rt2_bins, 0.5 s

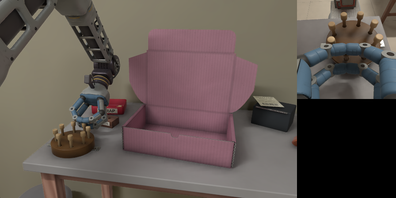R 739 -32 827, -78 4 -62, 4 100 1, 0, tips 19 -5 129, 18 4 129, -18 4 130, -18 -6 129. Camera 140 -336 1130, 93 17 -31, 18 -98 1

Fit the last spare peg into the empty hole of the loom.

0 143 127 166 126 127 128 174 128 97 137 128 166 140 128 166 141 128 92 140
